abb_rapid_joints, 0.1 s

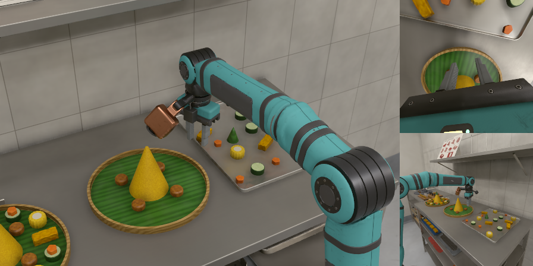R joints -9 7 90 0 83 -113, 722 103 116, 0 0 -100, -85 -53 0, 38. Base. Camera -423 566 1023, 75 -31 -58, -37 -93 2
MoveAbsJ [-8.8,7.0,90.0,0.3,83.0,-113.0], vmax, fine, tool0;
g_MoveTo 38.5;
Set_base [0.0,0.0,0.0];

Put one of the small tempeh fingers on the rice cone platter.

MoveAbsJ [-5.4,12.5,84.0,-0.2,83.4,-119.4], vmax, fine, tool0;
Set_base [-0.2,0.1,0.0];
